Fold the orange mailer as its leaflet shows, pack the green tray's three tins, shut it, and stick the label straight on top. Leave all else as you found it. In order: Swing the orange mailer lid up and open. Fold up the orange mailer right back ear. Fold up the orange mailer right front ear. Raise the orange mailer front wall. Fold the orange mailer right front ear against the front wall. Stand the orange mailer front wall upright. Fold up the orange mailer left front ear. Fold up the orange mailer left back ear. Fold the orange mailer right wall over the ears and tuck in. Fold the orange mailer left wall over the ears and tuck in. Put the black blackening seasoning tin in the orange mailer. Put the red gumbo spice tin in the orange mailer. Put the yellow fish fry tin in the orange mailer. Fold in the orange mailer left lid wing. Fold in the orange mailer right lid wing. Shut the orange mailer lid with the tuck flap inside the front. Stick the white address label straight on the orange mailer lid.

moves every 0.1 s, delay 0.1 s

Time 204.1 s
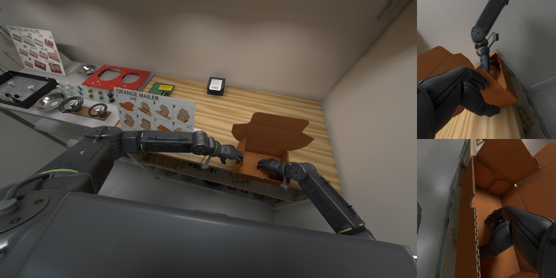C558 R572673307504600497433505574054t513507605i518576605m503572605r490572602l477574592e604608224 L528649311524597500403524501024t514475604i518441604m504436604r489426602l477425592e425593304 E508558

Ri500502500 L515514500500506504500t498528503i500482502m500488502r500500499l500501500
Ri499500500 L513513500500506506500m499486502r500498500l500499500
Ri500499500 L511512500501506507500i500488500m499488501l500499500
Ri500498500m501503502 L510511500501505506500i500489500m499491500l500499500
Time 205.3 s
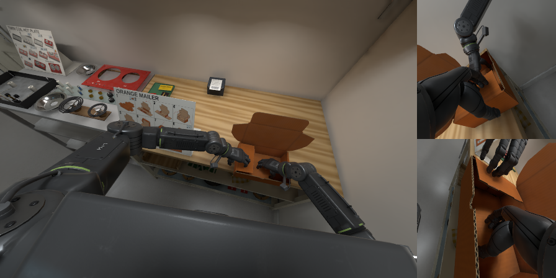C558 R572673307504600497434505575053t513507605i518575605m503570605r490572602l477574592e604608224 L535656311516599498402516512057t512495605i518427605m503423605r489427602l477425592e437592307 E508558

Ri499492500m501506501 L511511499501505504500i500505500m500505500
Rm501507501 L514518499501506506500i500505500m500505500r500505500l500505500
L510522499501504506500t500497500i500505500m500505500r500505500l500505500
Ri500493500 L503522500501502505500t500496500i500505500m500505500r500505500l500505500e516503499
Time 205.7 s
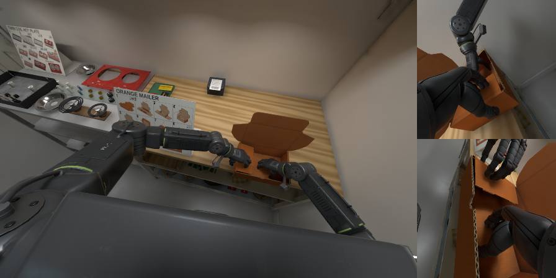C558 R572673307504600497434505575052t513507605i517573605m503570605r490572602l477574592e604608224 L538659311512599498402512517048t512491605i518432605m503429605r489432602l477432592e443593308 E508558

Ri500492500 L498519500501501504500i500505500m500505500r500505500l500505500
Rm500507502 L495516501501500503500t500496500i500499500m500499500r500505500l500505500
L494513501t500496500r500499500l500505500
Ri500491500 L494510501t500495500r500499500l500505500
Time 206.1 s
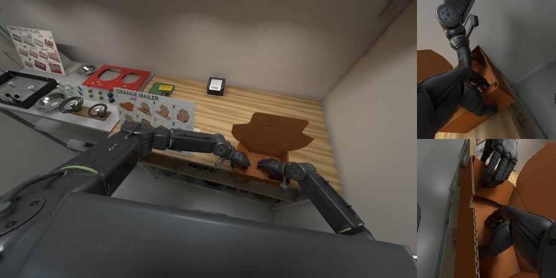C558 R572673307504600497434505575052t513507605i518573605m504571605r490572602l477574592e603608224 L537665311508600499402508518041t512487605i517435605m503432605r489437602l477439592e445594307 E508558

Rm500508501 L494508501500500500500t500495500l500505500
L493506501499500497500t500495500l501500500
L492504501498500492500t500495499r500501500l500499500
L491502501498500488500t500495499
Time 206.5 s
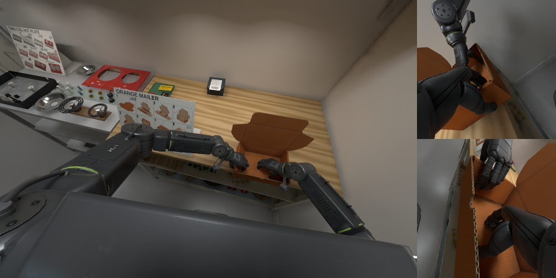C558 R572673307504600497434505575052t513507605i518572605m504571605r490572602l477574592e603608224 L536667311510600498402510518037t512481605i517433605m503430605r489435602l477440592e443595306 E508558

L491500502497500485500t500496500
Rm499508502 L490500502497499483500r500501500l500501500
L490500502496499482500t500498500r500501500l501501500
Rm499509502 L491500502497499484500t500497500r500501500l501501500
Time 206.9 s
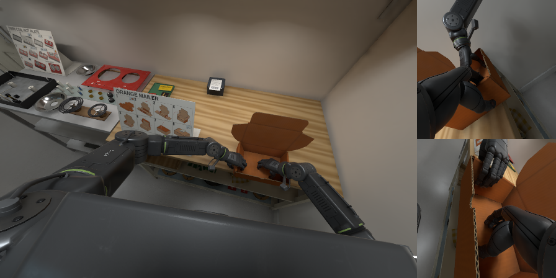C558 R572673307503600497434504575052t513507605i518571605m504571605r490572602l477574592e603608224 L534667311528596494406528518032t513476604i518433605m503430605r489433602l476436592e436602300 E508558

Rm499509501 L493500502498499489500r500501500l501501500
L496500502500499498500t500498500r500501500l500501500
L499501501502499511500t500497500l500501500
L501501500504499521500r500501499l500501500
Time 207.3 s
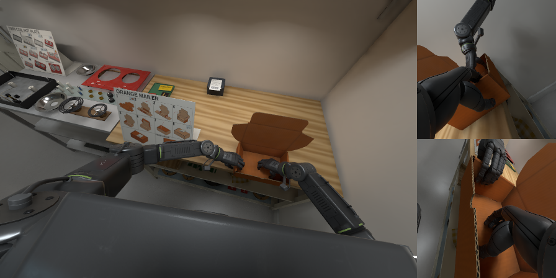C558 R572673307504600497434505575051t513507605i517570605m503572605r490572602l477574592e603608224 L533668311534594493408535517030t513474604i518432605m503430605r489432603l477433592e435604298 E508558

Ri500495500 L502502500505499527500t500497500e529457542
L502503501505499525500t500497500
Ri500496500 L501502502504499517500i500501500r501500500
Lt500497500
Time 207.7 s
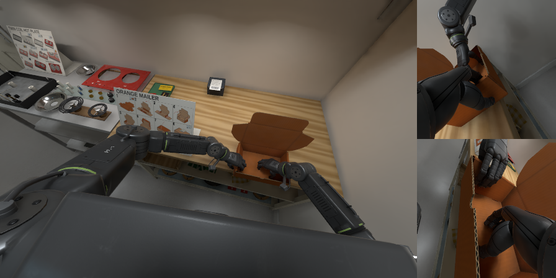C558 R572673307504600497434505575051t513507605i517570605m503572605r490572602l477574592e603608224 L534668311509600498402509518027t513470604i518432605m503430605r489432602l477434592e443592308 E508558

Ri500497500 Li500501500
Lt500497500i500501500
Lt500497500i500501500
Lt500497500i500501500
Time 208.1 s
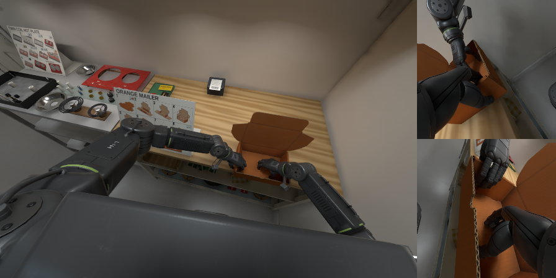C558 R572673307504600497434505575052t513507605i517570605m503572605r490572602l477574592e603608224 L533668312504600499402504518024t513467605i518431605m503430605r490431602l477434592e444591309 E508558

Ri500497501m500508502 Lt500497500
Ri500498501 L499500500499500497500t501491496i500506500m500503500l500501500
L498500500498500491500t503474486i499516498m500508499r500504500l500502500
L498500500498500487500t506462472i499525494m501513497r500507499l500503500
L497499501497500484500t507461470i499526493m501513497r500508499l500504500
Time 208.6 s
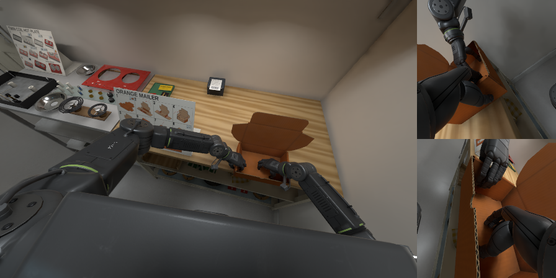C558 R572673307504600497434505575052t513507605i517570606m503572605r490572602l477574592e603608224 L533668312509600498402509518019t513464604i518433605m503432605r490432602l477434592e442593308 E508558

Ri501499500 L498498501497500485500i500526493m501513497l500505500
Ri501500500 L499496501498500485500t507463472r500507499
Ri501501500 L500495500498499487500i499521494m500508498r500506499
L500495500498499488500t506463472r500505500l500506500
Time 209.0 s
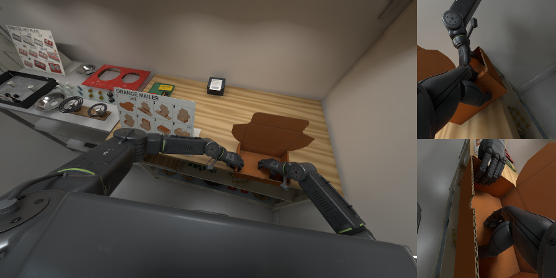C558 R572673307504600497434505575051t513507605i518569606m504571605r490572602l477574592e604608223 L533669311524597495405524518006t514461602i518442605m504441604r490439601l477436591e437599302 E508558

Ri500502500 L500495501498499489500t507463471i499515494r500505500
L499494501498499490500m500502499
Ri500502500 L499494501498498491500t507461470i500514495r500501500l500504501
Rm499508501 L499494500t507461469i500513496m500501500r500498500
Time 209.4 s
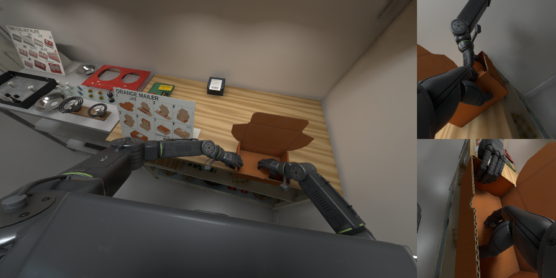C558 R572673307504600497434505575052t513507605i518570605m504573605r490572602l477574592e604608223 L533668312532594494407533519006t514462603i517444604m504442603r490442602l477437591e435603298 E508558

L500494499499498495500r500497500l500505500
Lr500501500
Rm499506502 Lr500505499l500507500
Ll500505500
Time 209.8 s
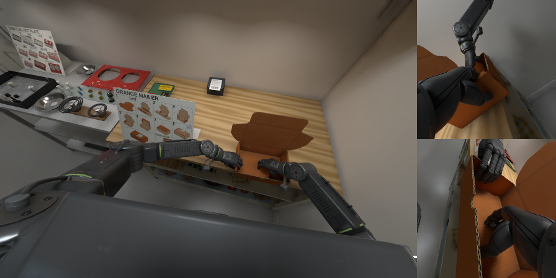C558 R572673307504600497434505575053t513507605i517571605m503573605r490572602l477574592e604608223 L533668312534594493408535518007t514463604i518444604m504442603r490442601l477436591e435604297 E508558

Ri501501500m500505502 Li499512496r500499500
Lr500497501
Lr500499500
Rm499505502 Lr500502500
Rt500503500i500497500m500499501r500497500l500498500 L500496499500498498500
Rt500508500i500491501m500492501r500491500l500492500 L502496499501498504500e502487512
R500503497t500511500i500488500m500488500r500488500l500489500 L504497498502497510500t506460469r500498500e510474525
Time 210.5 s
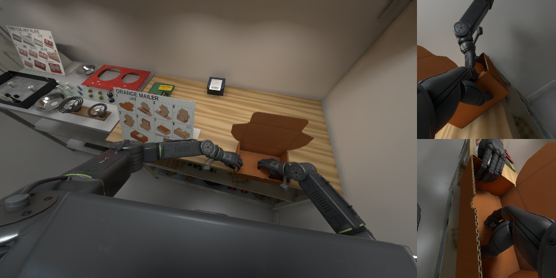C558 R572673307504600497434504575050t513508605i518570605m503572605r490570602l477572592e604608223 L533668311533594494408534518006t514462603i518444604m504442604r490442602l477437591e435603298 E508558

R500483497t500510500m500488500r500495500l500490499 L504498498502498515500e518465533
R498463499498498500500t500505499i501496499m500499499r500497500l500497500 L503499499503498518500t505463470i499514495r500501499
R493448506502490504500t501522494i500489498m500495499r500497500l500498500 L501502499503498519500t504463472i499521493m500507498r500508498l500506500
R486444513507482508500t504536484i499481494m500490497 L500503499503499517500t503467475i500525491m500510497l500505500
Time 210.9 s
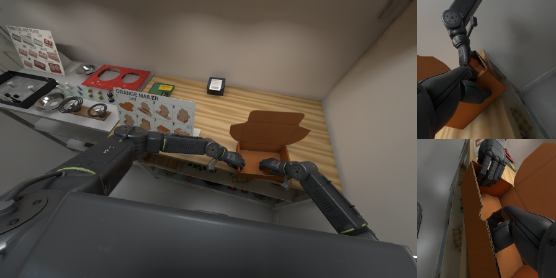C558 R571664307503600496432505573025t513523603i518559605m503563605r490561602l477562592e606605223 L534668311514599497403514517002t515454601i517439605m504439604r489440602l477440591e441591308 E508558

R480448520511474513500t505540477i499476491m500486496 L499502499502499512500t503469477i500526491r500506499l500505500
R475454525513470515500t499483505i501508502m500501501e500499529 Li500528490m500510497l500499501
R469462529513470516500i501509503 Lt502469475r501505499l500497501
R463472530512474514500t499477508
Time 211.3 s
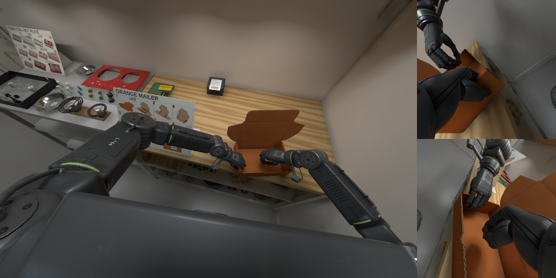C558 R565651314491599506416489553004t514537600i516552603m503555604r490559602l477561592e608604231 L534668311505600499401505517002t515454602i517438605m503440604r489442601l477442592e446588311 E508558

R455488530508483510500m500502501
R450504527504491505500 Ll500502499
R452517522
R460523515 Lt501469476l500501500
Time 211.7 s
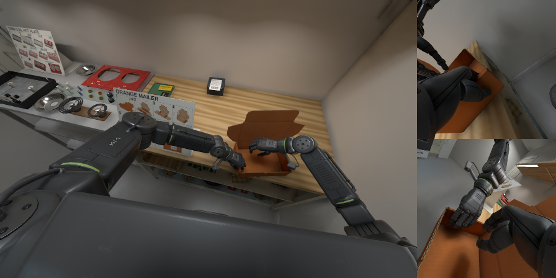C558 R551648323479597511409476535025t513521604i517558605m503559605r490559602l477561592e600609243 L534668311504600499401504517002t515454602i517438605m503440604r490442602l477442592e446588311 E508558

R474518508
R486510503 Ll500498500
R494504500
Lt500470477l499500500
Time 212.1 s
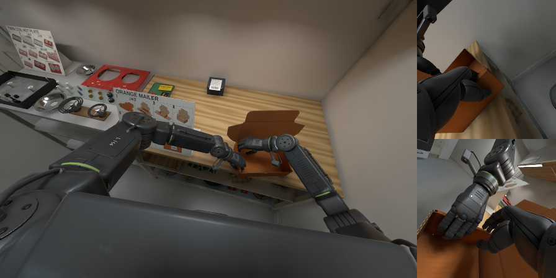C558 R543653326478597511409476534025t513520604i517558605m503559605r490559602l477561592e595612245 L534668311504600499401505517002t515454602i517438605m503440604r490442602l477441592e446588310 E508558

Ll500502500
hold
Ll500499500
R499500500500498500500
R498501501500493500500
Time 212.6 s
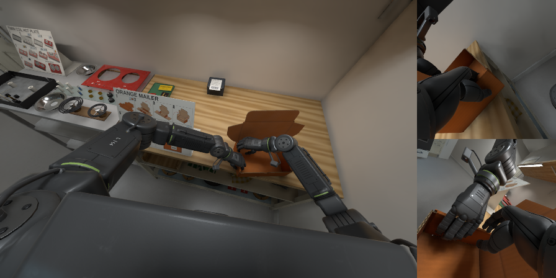C558 R543654326479597512409476534025t513520604i517558605m503559605r490559602l477561592e595612245 L534668311504600499401505516002t515454602i517438605m503440604r490442602l477442592e446588311 E508558

R497502503500486500500 Lt499470477l500501500
R497503504500482500500
R497504504500481500500
R497506503 Lt499471478l500499500
